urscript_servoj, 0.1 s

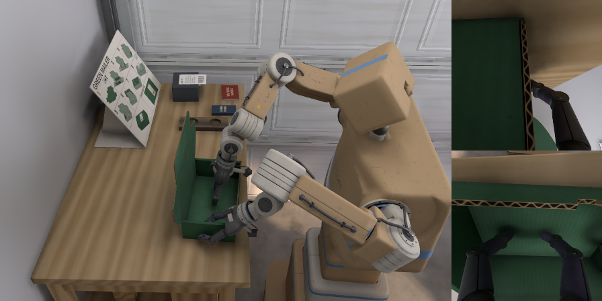R joints 122 -8 -120 81 -60 20 90, 460 -43 839, 21 1 -98, 0 100 1, 46, tips 0 -31 146, 0 31 147. L joints 125 -8 -129 120 -71 -33 129, 477 125 849, 77 5 -64, -4 100 4, 8, tips 0 7 146, 0 -18 145. Torso joints 365. Base. Camera 352 833 1825, 6 -74 -67, -100 -9 1
servoj([2.1265, -0.1347, -2.0940, 1.4161, -1.0458, 0.3460, 1.5723]) # right
rq_move(162) # right
set_thumb([0.000, -0.031, 0.146]) # right
set_index([0.000, 0.031, 0.147]) # right
servoj([2.1731, -0.1382, -2.2478, 2.0963, -1.2374, -0.5746, 2.2592]) # left
rq_move(238) # left
set_thumb([0.000, 0.007, 0.146]) # left
set_index([0.000, -0.018, 0.145]) # left
set_torso([0.365])
set_base([0.000, 0.000, 0.0000])

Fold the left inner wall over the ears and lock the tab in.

servoj([2.1093, -0.1337, -2.0983, 1.4186, -1.0344, 0.3300, 1.5787]) # right
rq_move(154) # right
set_thumb([0.000, -0.029, 0.146]) # right
set_index([0.000, 0.038, 0.148]) # right
servoj([2.1528, -0.2271, -2.2910, 2.0948, -1.3045, -0.6114, 2.3993]) # left
rq_move(183) # left
set_thumb([0.000, 0.029, 0.145]) # left
set_index([0.000, -0.036, 0.146]) # left
set_base([0.000, 0.000, 0.0004])
